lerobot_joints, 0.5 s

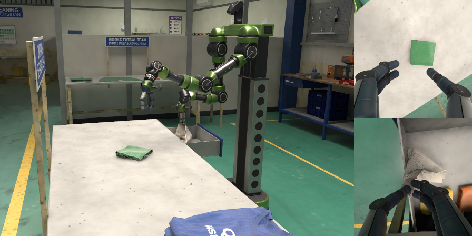R joints -16 -12 115 -41 -110 -86, 370 -209 792, 0 0 -100, 0 100 0, 0, tips 0 -13 144, 12 4 146, -12 3 146. L joints 8 53 61 -31 -75 -141, 796 396 1052, 10 12 -99, 64 75 16, 56, tips 0 37 145, 12 -36 147, -12 -36 147. Torso joints 608. Base. Camera 1231 2202 1441, -31 -92 -23, -95 32 1
{"right_j1.pos": -15.9, "right_j2.pos": -12.3, "right_j3.pos": 115.2, "right_j4.pos": -41.2, "right_j5.pos": -110.0, "right_j6.pos": -86.2, "right_grip.pos": 0, "right_thumb_x.pos": 0.0, "right_thumb_y.pos": -12.8, "right_thumb_z.pos": 144.4, "right_index_x.pos": 11.5, "right_index_y.pos": 4.1, "right_index_z.pos": 146.3, "right_middle_x.pos": -11.5, "right_middle_y.pos": 2.5, "right_middle_z.pos": 145.9, "left_j1.pos": 8.4, "left_j2.pos": 53.4, "left_j3.pos": 60.9, "left_j4.pos": -31.1, "left_j5.pos": -75.4, "left_j6.pos": -141.3, "left_grip.pos": 45, "left_thumb_x.pos": 0.0, "left_thumb_y.pos": 37.0, "left_thumb_z.pos": 145.1, "left_index_x.pos": 11.5, "left_index_y.pos": -36.3, "left_index_z.pos": 146.7, "left_middle_x.pos": -11.5, "left_middle_y.pos": -36.2, "left_middle_z.pos": 146.6, "t1.pos": 608.3, "forward.pos": 0.0, "left.pos": 0.0, "turn_left.pos": 0.0}

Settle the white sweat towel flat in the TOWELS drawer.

{"right_j1.pos": -21.4, "right_j2.pos": -13.9, "right_j3.pos": 114.7, "right_j4.pos": -40.5, "right_j5.pos": -111.1, "right_j6.pos": -81.4, "right_grip.pos": 0, "right_thumb_x.pos": 0.0, "right_thumb_y.pos": 11.6, "right_thumb_z.pos": 131.3, "right_index_x.pos": 11.5, "right_index_y.pos": -14.7, "right_index_z.pos": 135.9, "right_middle_x.pos": -11.5, "right_middle_y.pos": -15.2, "right_middle_z.pos": 136.1, "left_j1.pos": 8.4, "left_j2.pos": 53.4, "left_j3.pos": 60.9, "left_j4.pos": -31.1, "left_j5.pos": -75.4, "left_j6.pos": -141.3, "left_grip.pos": 45, "left_thumb_x.pos": 0.0, "left_thumb_y.pos": 37.7, "left_thumb_z.pos": 145.2, "left_index_x.pos": 11.5, "left_index_y.pos": -36.2, "left_index_z.pos": 146.8, "left_middle_x.pos": -11.5, "left_middle_y.pos": -36.2, "left_middle_z.pos": 146.6, "t1.pos": 608.3, "forward.pos": -0.1, "left.pos": 0.0, "turn_left.pos": 0.0}
